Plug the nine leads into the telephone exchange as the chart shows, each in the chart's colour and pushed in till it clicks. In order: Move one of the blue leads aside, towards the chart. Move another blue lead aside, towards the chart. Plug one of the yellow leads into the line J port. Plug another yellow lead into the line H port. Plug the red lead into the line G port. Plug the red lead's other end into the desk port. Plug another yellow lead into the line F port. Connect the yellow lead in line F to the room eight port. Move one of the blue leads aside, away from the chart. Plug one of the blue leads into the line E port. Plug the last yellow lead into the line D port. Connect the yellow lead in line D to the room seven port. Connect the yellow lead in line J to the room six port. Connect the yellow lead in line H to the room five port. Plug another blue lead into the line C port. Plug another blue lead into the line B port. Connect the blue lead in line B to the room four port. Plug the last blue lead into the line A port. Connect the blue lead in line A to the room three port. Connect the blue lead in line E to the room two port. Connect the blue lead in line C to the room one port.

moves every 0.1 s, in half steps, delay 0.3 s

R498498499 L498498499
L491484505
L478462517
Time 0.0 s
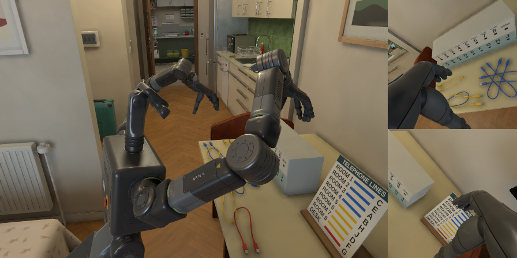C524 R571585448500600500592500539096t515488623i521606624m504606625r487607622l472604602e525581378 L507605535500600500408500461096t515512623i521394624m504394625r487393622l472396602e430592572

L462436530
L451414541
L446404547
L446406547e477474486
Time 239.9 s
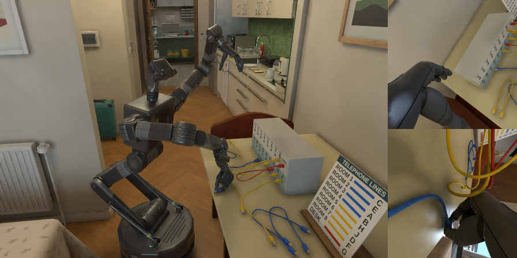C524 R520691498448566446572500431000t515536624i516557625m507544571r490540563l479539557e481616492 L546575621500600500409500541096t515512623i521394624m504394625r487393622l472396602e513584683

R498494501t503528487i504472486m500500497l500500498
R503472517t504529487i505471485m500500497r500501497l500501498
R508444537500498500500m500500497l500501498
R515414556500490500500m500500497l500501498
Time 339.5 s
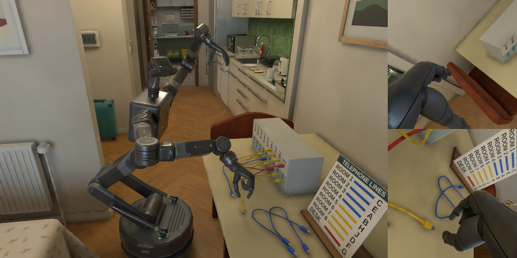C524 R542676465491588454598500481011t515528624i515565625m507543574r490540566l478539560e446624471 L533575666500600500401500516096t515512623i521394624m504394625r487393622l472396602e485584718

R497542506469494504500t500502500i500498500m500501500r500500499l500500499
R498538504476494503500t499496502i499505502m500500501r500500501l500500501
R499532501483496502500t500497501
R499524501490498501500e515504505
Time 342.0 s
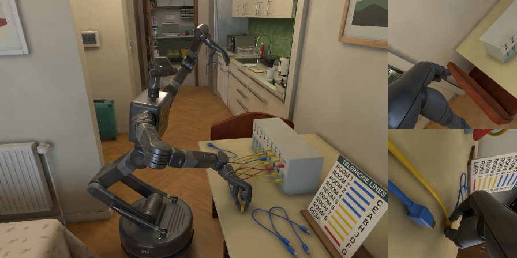C524 R542691466491565425599500488000t515536624i516556625m507544567r491540559l479540554e455629474 L533575666500600500401500516096t515512623i521394624m504394625r487393622l472396602e485584717

R500388521501486513500m500501498r499501499l500501499e483460496
R500384527500474524500e485456498
R500392535500462533500e490456501
R496416552498458537500r500502499l500501499
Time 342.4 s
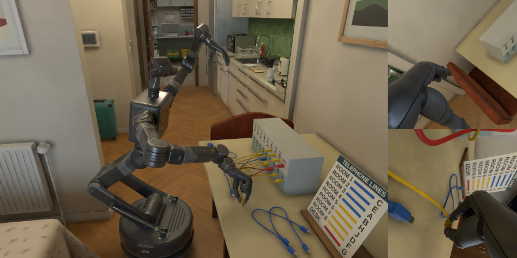C524 R542680468491566425599502489000t515536624i517556625m507544564r490541557l479541552e453626473 L533575666500600500401500516096t515512623i521394624m504394625r487393622l472396602e485584717

R492440569495456537500
R488468579491456538500
R487486582488456538500
R489496580487458536500
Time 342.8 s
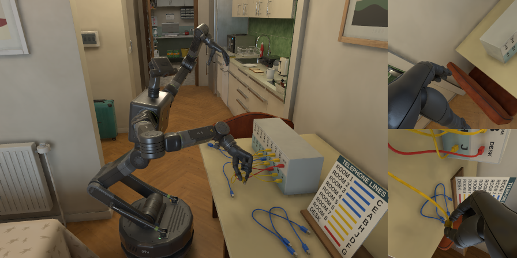C524 R542657477497564423595526517000t515536624i517556625m507545563r490542556l478542551e453616474 L533575666500600500401500516096t515512623i521394624m504394625r487393622l472396602e485585717

R489500577484458533500
R489500577483458532500e537472523
R492500575479458530500
R492500575477458529500
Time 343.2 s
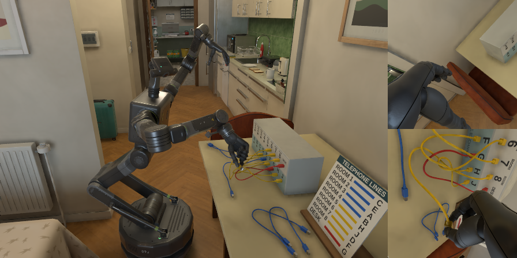C524 R540654492505558419577549540000t515536624i517556625m507545563r490543556l478542551e458612477 L533575666500600500401500516096t515512623i521394624m504394625r487393622l472396602e485585717

R494502573476458527500
R494502573473458524500
R495502575469456523500
R495500575469458520500e551470553
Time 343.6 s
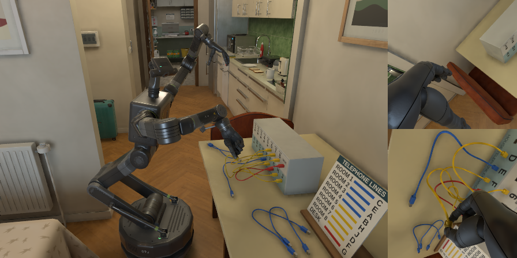C524 R539654508520547414549571551000t515536624i517556625m507545563r490543556l478542551e467607482 L533575666500600500401500516096t515512623i521394624m504394625r487393622l472396602e485584717

R493500576468458518500
R493500579467458514500
R499502579465458512500t505527488
R524504568464458508500
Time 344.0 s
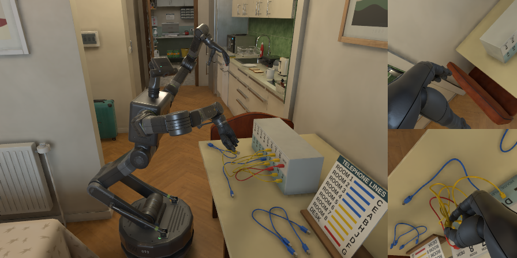C524 R540654527544532416516589542000t515536624i517556625m507545563r490543556l478542551e480600495 L533575666500600500401500516096t515512623i521394624m504394625r487393622l472396602e485585717

R553506552464458505500
R582512528466458504500e533502548
R602516508472464501500e527512535
R610520503483476499500e530524533
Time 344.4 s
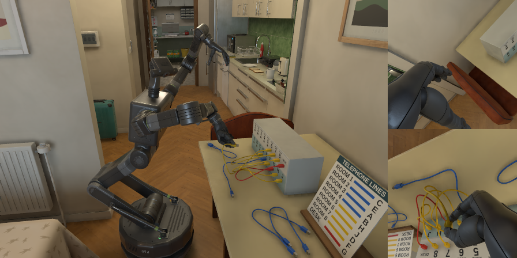C524 R542654541564517425500598522000t515536624i517556625m507545563r490543556l478542551e489598506 L533575667500600500401500516096t515512623i521394624m504394625r487393622l472396602e485585717

R605520505493490498500e532526538
R580516505e525524534
R554512503
R523502498
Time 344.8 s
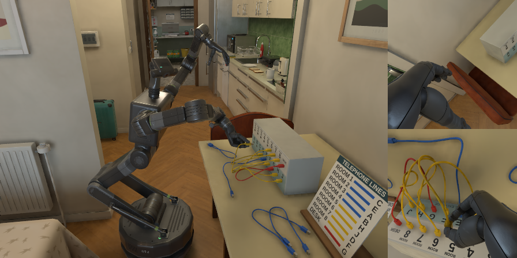C524 R563658546581504441495600500000t515536624i517556625m507545563r490543556l478542551e496600515 L533575667500600500401500516096t515512623i521394624m504394625r487393622l472396602e485585717

R503502497
hold
hold
hold
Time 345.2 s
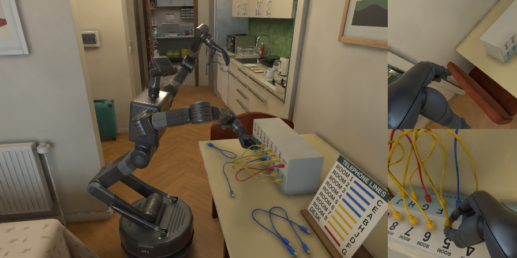C524 R576660548581503442496600499000t515536624i517556625m507545563r490543556l478542551e500604521 L533575667500600500401500516096t515512623i521394624m504394625r487393622l472396602e485584718

hold
R497498497
R497498494
hold
hold
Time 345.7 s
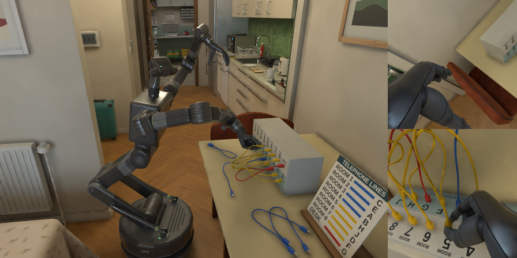C524 R576660548582503442496600499000t515536624i517556625m507545563r490543556l478542551e500604520 L533575667500600500401500516096t515512623i521394624m504394625r487393622l472396602e485584718

hold
R503498500511500501500
R506498500518498499500
R508498500514498501500
